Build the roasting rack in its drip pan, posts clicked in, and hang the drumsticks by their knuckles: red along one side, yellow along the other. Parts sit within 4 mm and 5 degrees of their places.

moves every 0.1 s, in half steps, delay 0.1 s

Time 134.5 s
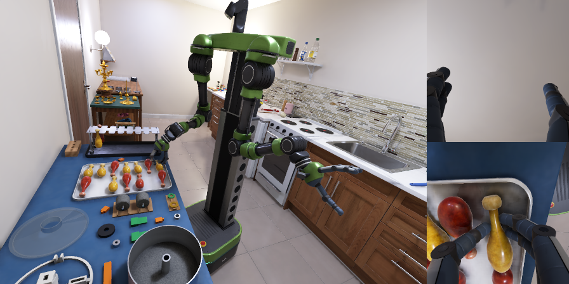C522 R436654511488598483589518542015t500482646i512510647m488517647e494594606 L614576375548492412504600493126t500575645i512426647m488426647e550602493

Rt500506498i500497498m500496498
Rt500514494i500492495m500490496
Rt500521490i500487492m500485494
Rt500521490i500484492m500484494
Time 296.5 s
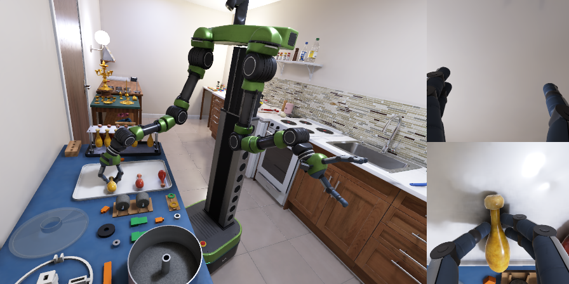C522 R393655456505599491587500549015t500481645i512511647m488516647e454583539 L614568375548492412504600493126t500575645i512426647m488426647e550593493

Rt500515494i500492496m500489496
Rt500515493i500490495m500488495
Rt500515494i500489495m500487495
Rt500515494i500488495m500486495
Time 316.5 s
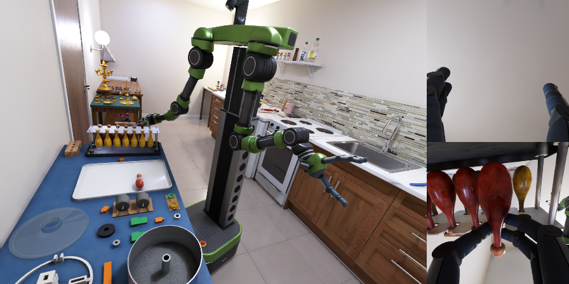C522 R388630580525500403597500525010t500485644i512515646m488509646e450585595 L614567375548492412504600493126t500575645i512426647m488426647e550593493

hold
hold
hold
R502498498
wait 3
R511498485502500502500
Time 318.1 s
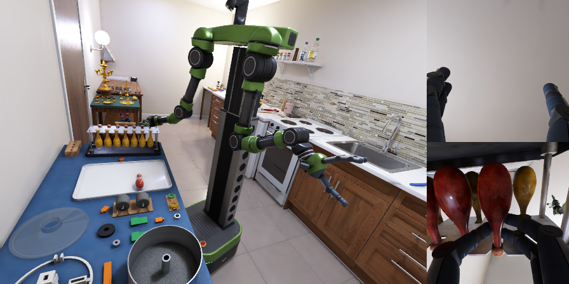C522 R392631570525501403597501525010t500485644i512515646m488509646e458589587 L614567375548492412504600493126t500575645i512426647m488426647e550593493

hold
hold
Rt500510496i500490496m500491496
Rt500501500i500499500m500499500
Rt500499500i500501500m500501500
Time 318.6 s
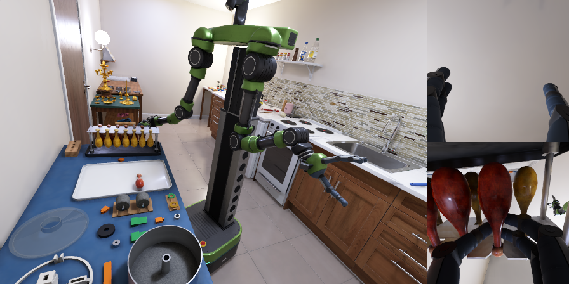C522 R392631569525501403597501525010t500485644i512516646m488509646e459590586 L614567376548492412504600493126t500575645i512426647m488426647e550593493

Rt500498500i500503500m500503500
hold
hold
Ri500499500
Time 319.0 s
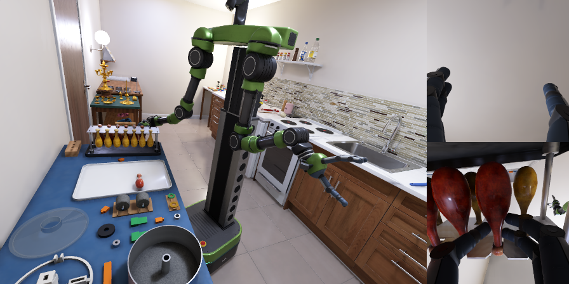C522 R392631569525501403597501525016t500482645i512518646m488512646e459590586 L614567376548492412504600493126t500575645i512426647m488426647e550593493

hold
R499500514
R492498536
R482496559
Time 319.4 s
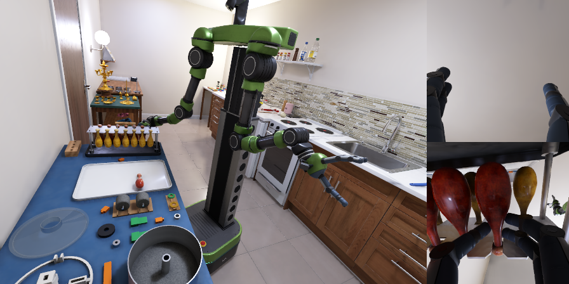C522 R392631570525501403597501525016t500482645i512518646m488512646e459590587 L614567375548492412504600493126t500575645i512426647m488426647e550593493

R473492574500502500500
R463476568494510500500i500501500m500506500
R449452547488524501500t500499500
R439428516482534501500m500506501
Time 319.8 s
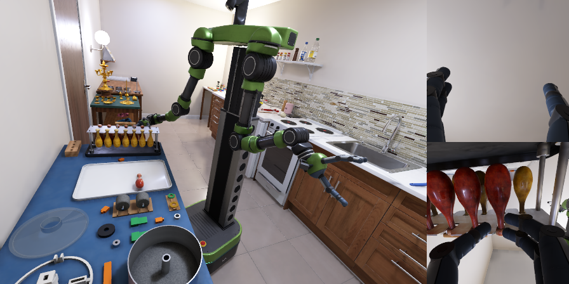C522 R387629581522499403597501522017t500482645i512518646m488514646e452586593 L614567376547492412504600493126t500575645i512426647m488426647e550593493

R434410492478540503500t500499501
R436400472474542500500t500499501
R439396460472544500500
R443394450472546500500
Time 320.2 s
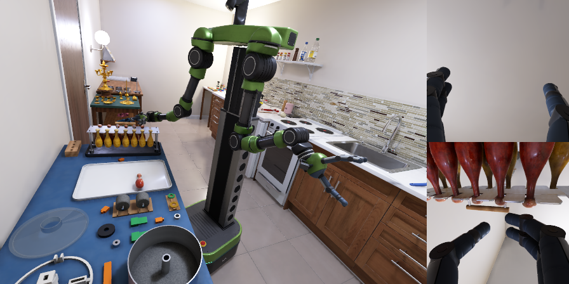C522 R376616580501489401600503501021t500480646i512518646m488519647e456588590 L614567376548492412504600493126t500575645i512426647m488426647e550593493

R446394444472546498500
R450396437474546496500i500501501
R454400433474546494500
R457406429476548492500
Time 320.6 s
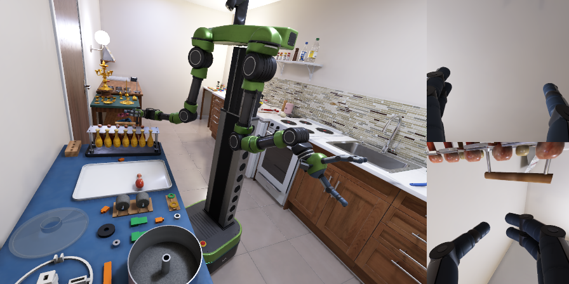C522 R366599571477475406597501476022t500480646i512519647m488519647e468592580 L614567376548492412504600493126t500575645i512426647m488426647e550593493

R461412427477548490500
R467420426477546488500
R473428426477546486500
R481440425477544482500
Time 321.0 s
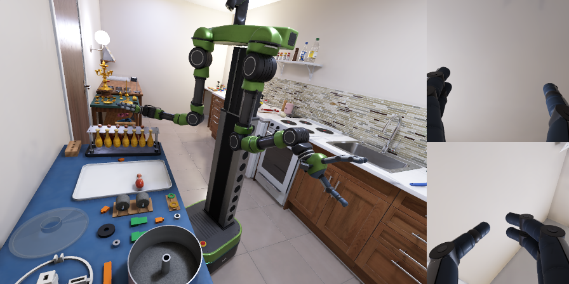C522 R359585559453466418588492453022t500480646i512519647m488519647e481593572 L614567375548492412504600493126t500575645i512426647m488426647e550593493

R487456423479540479500
R495468424480536477500
R501484428482532473500
R507496430482528471500
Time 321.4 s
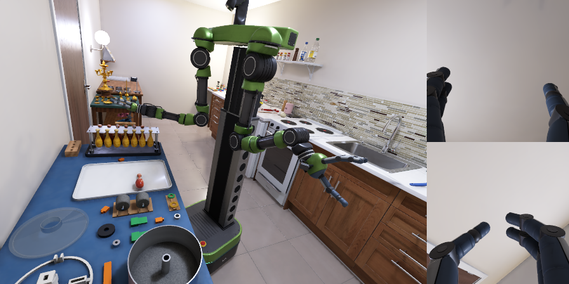C522 R356577547433464435574477437022t500480646i512519647m488519647e492592573 L614567375548492412504600493126t500575645i512426647m488426647e550593493

R513514429484526465500
R521526425484524463500
R529536424485524459500
R535544424483522457500
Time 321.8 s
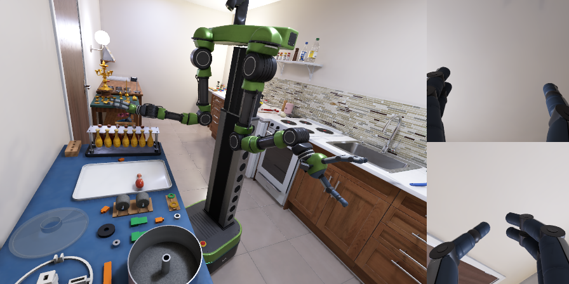C522 R358579535419472449558458430022t500480646i512519647m488519647e495591578 L614567375548492412504600493126t500575645i512426647m488426647e550593493

R541550427485520455500
R545556431485518453500
R549560433485516453500
R552560435485516453500
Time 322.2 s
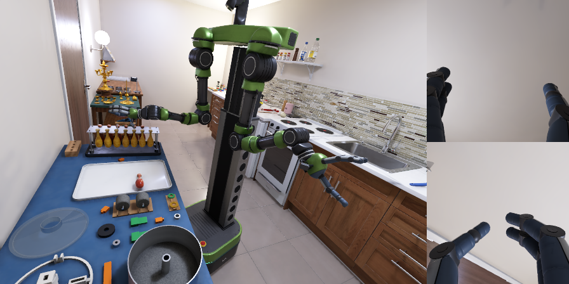C522 R364587524409489461538440429022t500480646i512519647m488519647e493591582 L614567375548492412504600493126t500575645i512426647m488426647e550593493

R556562436485516453500
R558562438485516453500
R560562438485514451500
R562562438485514451500
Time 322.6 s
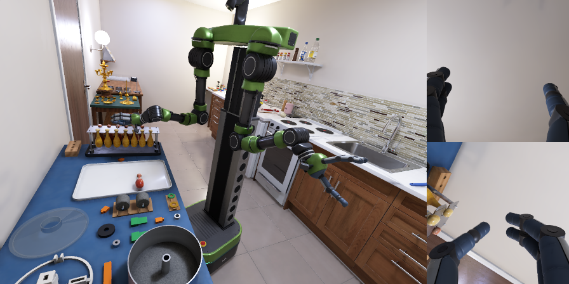C522 R373598514405510469514427433022t500480646i512519647m488519647e487592581 L614567375548492412504600493126t500575645i512426647m488426647e550593493

R564562438485514451500
R566562438485514451500
R568562438487514451500
R568560438487512451500
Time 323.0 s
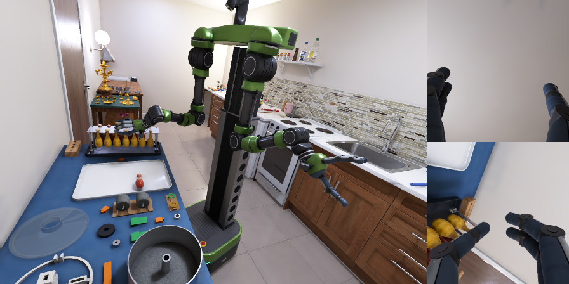C522 R383608504409532475489421439022t500480646i512519647m488519647e482593577 L614567375548492412504600493126t500575645i512426647m488426647e550593493

R568560438487512451500
R568558440487512451500
R568558440487514451500
R568556442487514451500
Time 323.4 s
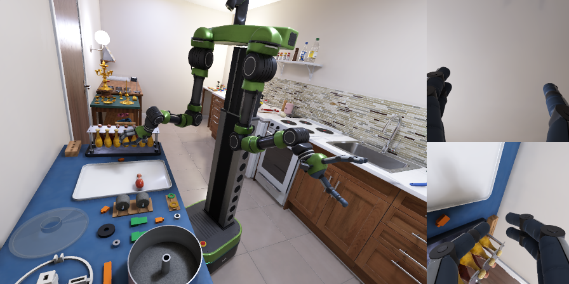C522 R394619494418553478464423447022t500480646i512519647m488519647e477593570 L614567375548492412504600493126t500575645i512426647m488426647e550593493

R568556442487514451500
R568554444489512451500
R568554446489512451500
R566550446489512449500
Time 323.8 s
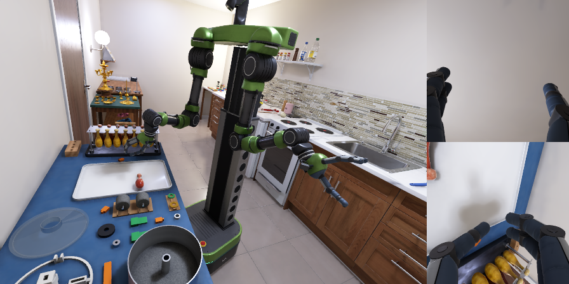C522 R405628484433572480441433455022t500480646i512519647m488519647e473592562 L614568375548492412504600493126t500575645i512426647m488426647e550593493

R566550446489514449500
R564548446489514449500
R561542450491512453500
R557538458493510457500
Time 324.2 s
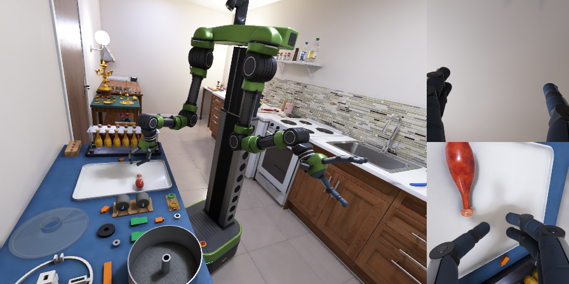C522 R416637475453586480422449464022t500480646i512519647m488519647e469591556 L614568375548492412504600493126t500575645i512426647m488426647e550593493

R548530465494508466500
R536522474494506474500
R523514486495504484500
hold
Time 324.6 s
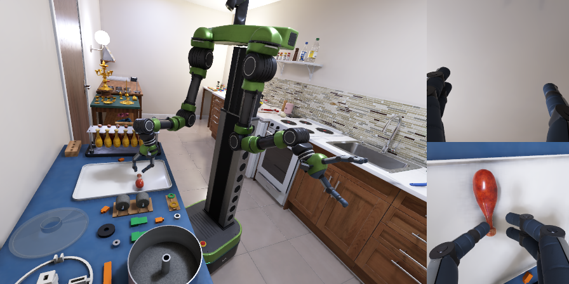C522 R423642469469593479412464469022t500480646i512519647m488519647e467589551 L614568375548492412504600493126t500575645i512426647m488426647e550593493

hold
R502498500500500498500
hold
R500498502
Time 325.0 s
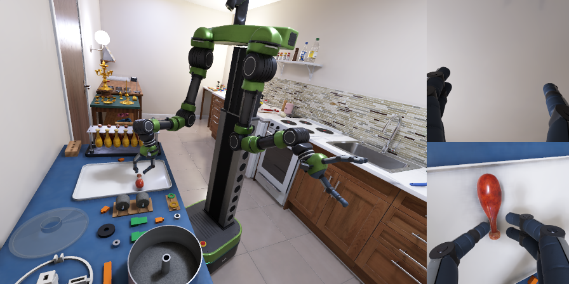C522 R424643469471593479411466470022t500480646i512519647m488519647e466589551 L614568375548492412504600493126t500575645i512426647m488426647e550593493

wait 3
R500500504
hold
R498500504
hold
R500498504
hold
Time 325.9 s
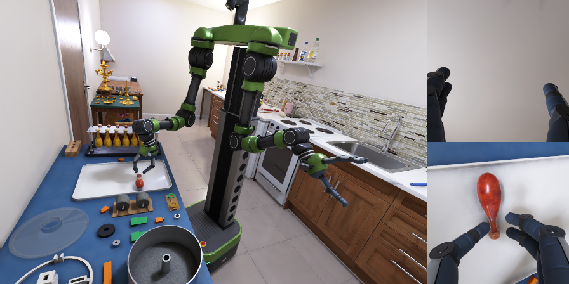C522 R424643469472594479411466470022t500480646i512519647m488519647e466589551 L614568375548492412504600493126t500575645i512426647m488426647e550593493

hold
R502516504t500498500i500502500m500502500
R500532504
R498548504
R496552504
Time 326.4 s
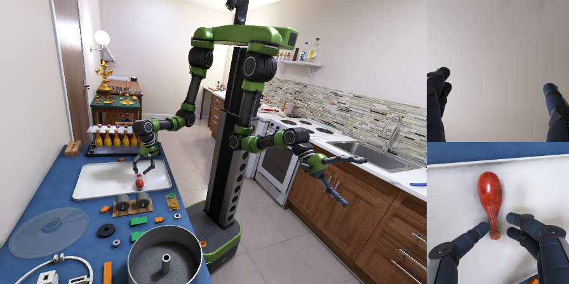C522 R424645469472594479411466470024t500479646i512521647m488520647e466589551 L614568375548492412504600493126t500575645i512426647m488426647e550593493

R494550500
R492540497
R494526498
hold
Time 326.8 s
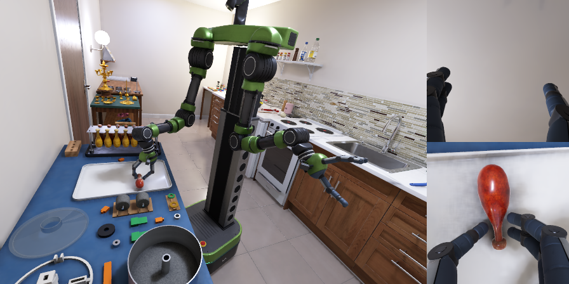C522 R423653469472594479411466470026t500478646i512521647m488521647e466589550 L614568375548492412504600493126t500575645i512426647m488426647e550593493

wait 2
Rt500499500
hold
Rt500505500i500494500m500494500
R500502502
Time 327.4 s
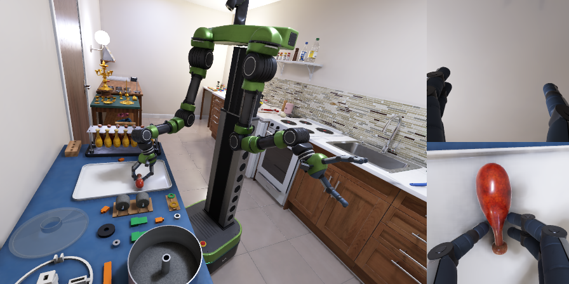C522 R423655468472594479411466470025t500479645i512521647m488521647e465589550 L614568375548492412504600493126t500575645i512426647m488426647e550593493

Ri500494499
Rt500505500m500494499
R500500502t500499500i500499499m500494500
Rt500499500
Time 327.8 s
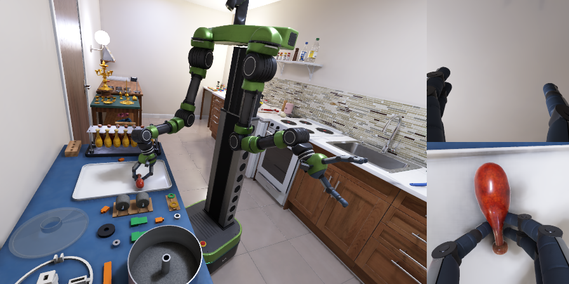C522 R423655468472594479411466470015t500483646i512517647m488514647e465589550 L614568375548492412504600493126t500575645i512426647m488426647e550593493

Rt500505499i500496499m500498499
Rt500515494i500489496m500492496
Rm500492496
Rt500503498i500497499m500497499
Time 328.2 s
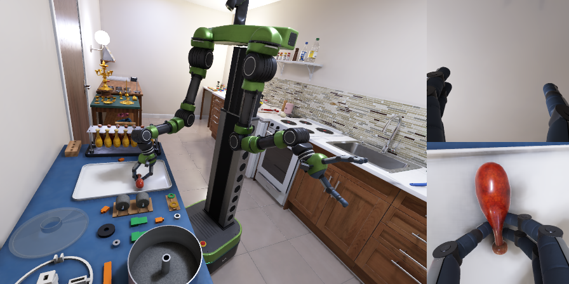C522 R423655468472594479411466470012t500485645i512517647m488512647e465589550 L614568375548492412504600493126t500575645i512426647m488426647e550593493

Rt500496501i500501500m500501501
Rt500495501i500503500m500502501
Rt500496500i500503500m500503500
Rt500497500m500502500
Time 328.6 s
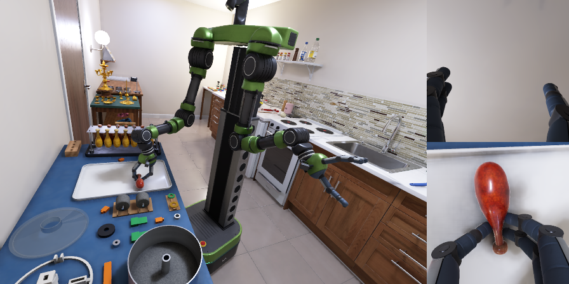C522 R423655468472593479411466470015t500483645i512518647m488513647e465589550 L614567375548492412504600493126t500575645i512426647m488426647e550593493

Rt500497500i500499500
R500502502t500497501i500499500
R498504502
Rt500497501
R500506502
Rt500496501
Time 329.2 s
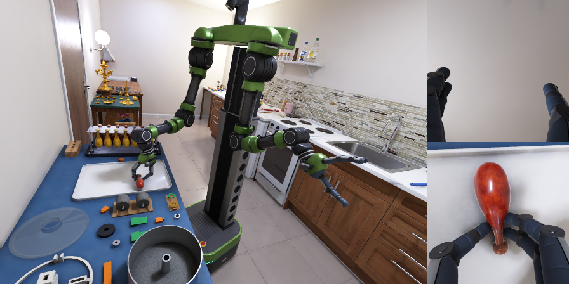C522 R423655468472594479411466470018t500481645i512519647m488515647e465589549 L614567375548492412503600493126t500575645i512426647m488426647e550593493

Rt500496502
Rt500495502
R498504502
Rt500502501i500495500m500494499
Rt500503501
Rt500503501i500495500m500494500
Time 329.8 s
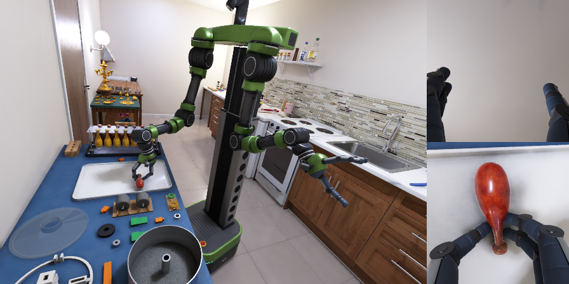C522 R423655468472594479411466470015t500483645i512517647m488512647e465589549 L614568375548492412503600493126t500575645i512426647m488426647e550593493

Rt500502499i500496499m500497499
Rt500511495i500490496m500490495
Rt500520490i500483492m500483491
Rt500521489i500482492m500482491
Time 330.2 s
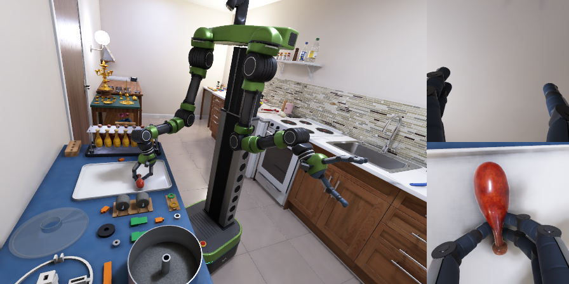C522 R423655468472594479411466470011t500485644i512515647m488511646e465589549 L614568375548492412504600493126t500575645i512426647m488426647e550593493

Rt500521490
Rt500520491
Ri500482493m500482492
hold
hold
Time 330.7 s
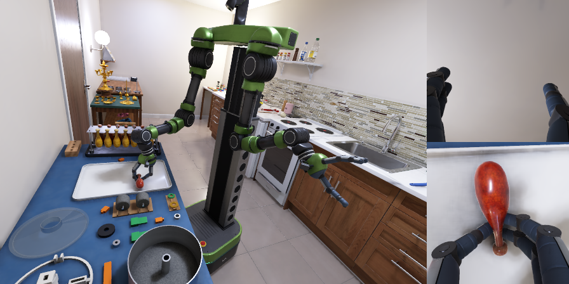C522 R422655468472593479411466470009t500486643i512515646m488510646e465589549 L614567375548492412504600493126t500575645i512426647m488426647e550593493

R500474502
R498446504498502500500
R481424511496512496500t500517492i500484493m500484493
R462418522495526490500t500513495i500488495m500488495
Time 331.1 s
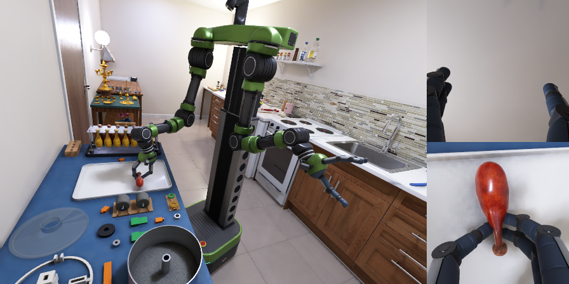C522 R422651468471593479411466470009t500486644i512514646m488510646e465589550 L614568375548492412504600493126t500575645i512426647m488426647e550593493

R442428532495536486500t500514494i500487494m500487494
R431442537493544484500t500517493i500485494m500485494
R425454543493546482500t500519491i500483492m500483492
R423460545491548481500t500520490i500482492
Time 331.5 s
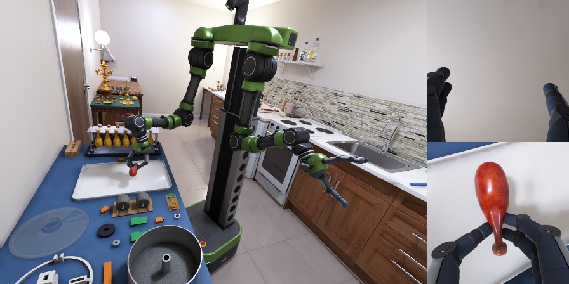C522 R414640473475595481404472489010t500485644i512514646m488510646e463589551 L614567375547492412504600493126t500575645i512426647m488426647e550593493

R423462547491548481500
R423462547491548481500t500520491
R423462549491548481500
R422462551491548481500
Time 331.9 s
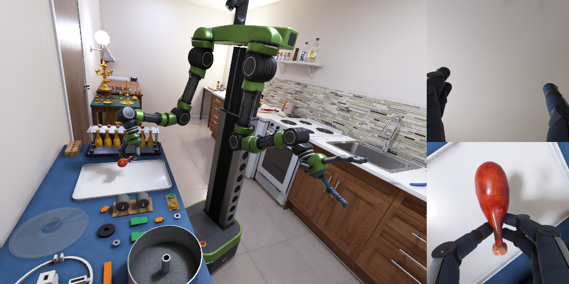C522 R401634480480596483403483516009t500486644i512514646m488510646e458588552 L614567375547492412504600493126t500575645i512426647m488426647e550593493

R422460553491548481500
R424458553491548481500
R424458557489546481500
R424456559489546481500
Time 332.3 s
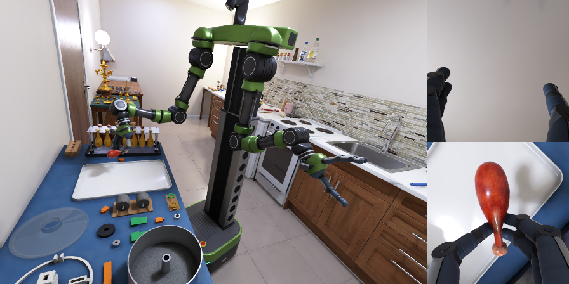C522 R389628488486597483409494542009t500486644i512514646m488510646e452587554 L614567375547492412504600493126t500575645i512426647m488426647e550593493

R422456561489546479500
R422456563489546477500
R421454567489546477500
R423454569490544475500
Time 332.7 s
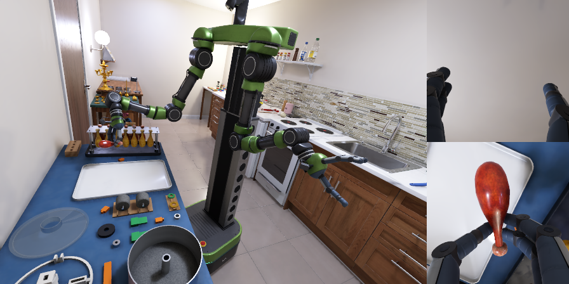C522 R377622497493598480423508563009t500486644i512514646m488510646e445585556 L614567375547492412504600493126t500575645i512426647m488426647e550593493

R423452573492544475500
R425454577490544473500
R426452583490542473500
R430454588490542471500
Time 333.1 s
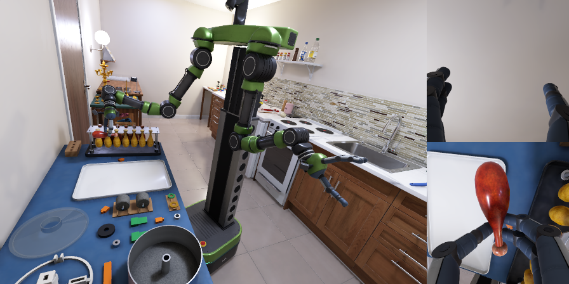C522 R365615509501597475443521579009t500486644i512514646m488510646e436581560 L614567375547492412504600493126t500575645i512426647m488426647e550593493

R436454592490540469500
R442456594490540469500
R451458599488538467500
R461462602488538467500
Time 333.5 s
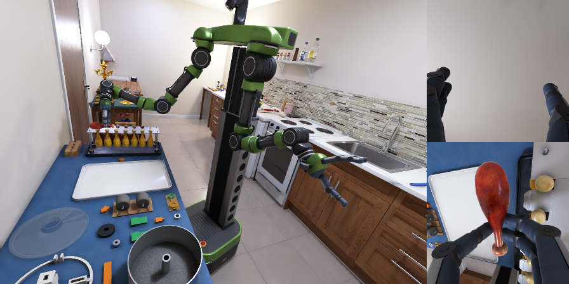C522 R354608523511594468467534588009t500486644i512514646m488510646e427577566 L614567375547492412504600493126t500575645i512426647m488426647e550593493

R473466604488536465500
R483470605490536465500
R495476606490536463500
R505480605488534463500
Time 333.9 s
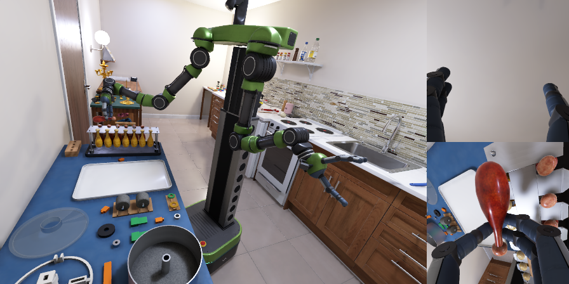C522 R350603539522589459492543590009t500486644i512514646m488510646e422574574 L614567376547492412504600493126t500575645i512426647m488426647e550593493

R515486601488534463500
R525492600488532463500
R536498597489532461500
R544504593487530459500
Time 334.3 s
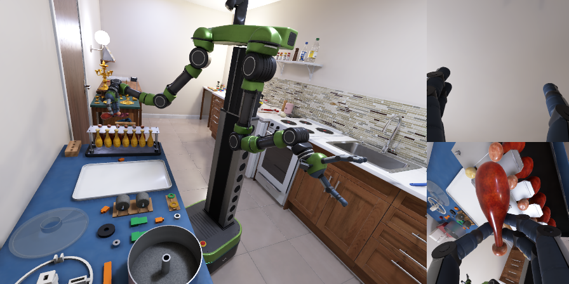C522 R352600555531580449519548586009t500486644i512514646m488510646e422573583 L614567376547492412504600493126t500575645i512426647m488426647e550593493

R548508587487528459500
R553514584487528459500
R557520578487526459500
R559524574487526457500
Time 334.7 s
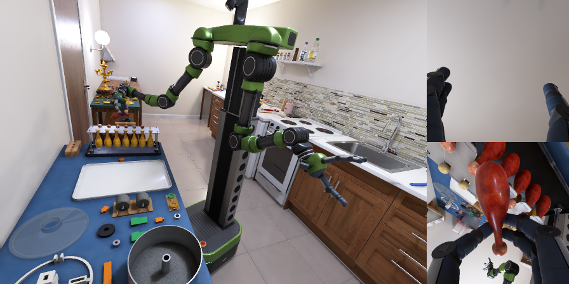C522 R360602569538568437543547577009t500486644i512514646m488510646e427575590 L614567376547492412504600493126t500575645i512426647m488426647e550593493

R562530568485524457500
R564534564485524457500
R564542560485522457500
R564546556485520455500
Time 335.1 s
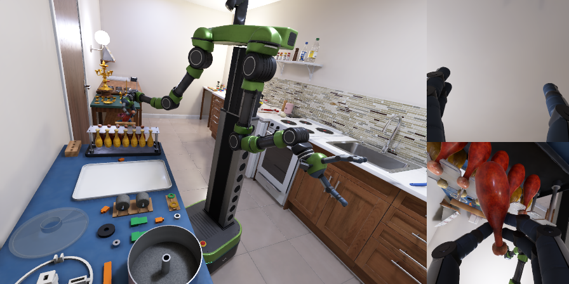C522 R369607580543552427564540566009t500486644i512514646m488510646e433578595 L614567376547492412504600493126t500575645i512426647m488426647e550593493

R563550550485520455500
R563554544483518455500
R566558536483518455500
R568560531481516455500
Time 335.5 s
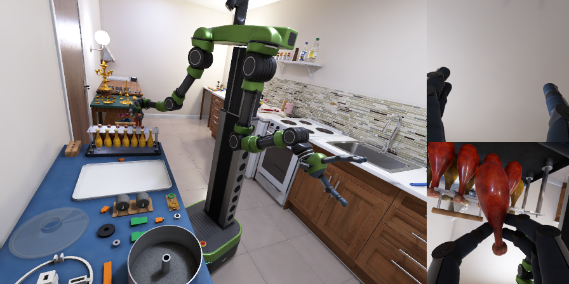C522 R379615587545534418579527555009t500486644i512514646m488510646e438580598 L614567376547492412504600493126t500575645i512426647m488426647e550593493

R573562523481516455500t500519491i500481491
R575562513481514457500
R574560501481512459500
R571554487482510463500
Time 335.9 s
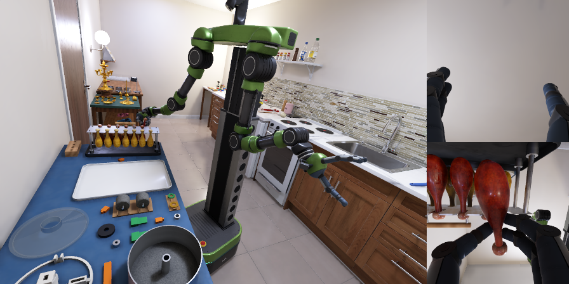C522 R390624591544513411588512545009t500486644i512514646m488510646e442581601 L614567376547492412504600493126t500575645i512426647m488426647e550593493

R560538472488506473500
R545522463493504484500
R526510468
hold
